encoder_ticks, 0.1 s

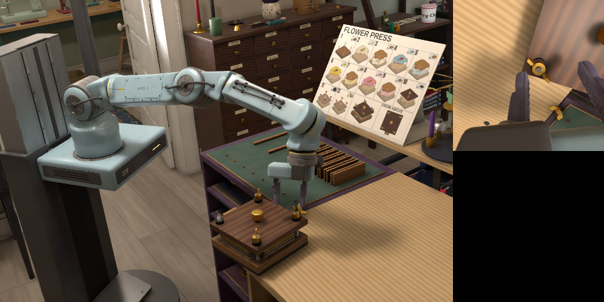R joints 2 76 -29 30 -14 86 48, 781 -163 125, 1 -31 -95, -100 -9 1, 52. Torso joints 569. Base. Camera 1143 -1207 788, -42 80 -42, 90 42 -10
2069,2916,1719,2385,1885,3027,2597,52,569,0,0,2048

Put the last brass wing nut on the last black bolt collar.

2063,2899,1749,2419,1876,3015,2478,52,569,0,0,2048
